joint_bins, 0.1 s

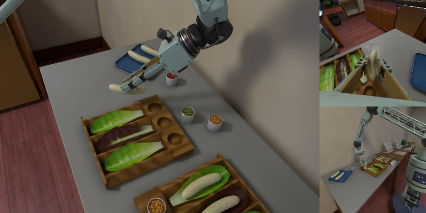R joints 74 56 94 30 74 36, 358 -571 116, 30 70 -65, 80 -55 -22, 28. Torso joints 232. Base. Camera -254 -346 689, 60 -34 -73, -46 -89 4

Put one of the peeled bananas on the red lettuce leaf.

128 127 130 117 129 121 40 128 128 128 128
